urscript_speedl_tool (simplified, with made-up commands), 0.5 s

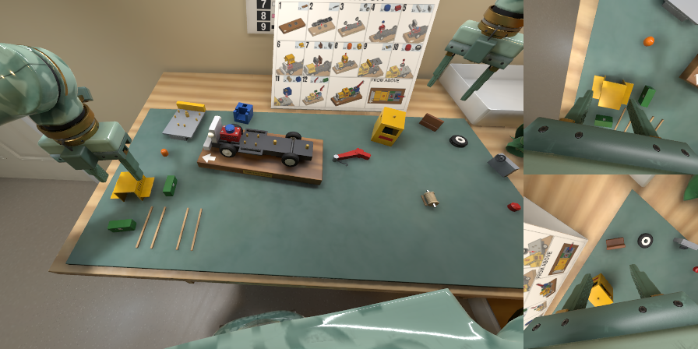R 449 297 462, -1 100 0, 71 1 -70, 66. L -293 360 252, 0 100 0, 100 0 7, 62. Base. Head -10 55. Camera 436, 0 82 57, 100 0 0

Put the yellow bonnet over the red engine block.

right: speedl(in_tool([0.040, 0.031, 0.131, -0.01, 0.00, 0.05]), a=5)
right: rq_move(101)
left: speedl(in_tool([0.000, 0.000, 0.000, 0.00, 0.00, 0.00]), a=5)
left: rq_move(112)
set_base([0.000, 0.000, 0.000])
set_head([0.00, 0.00])
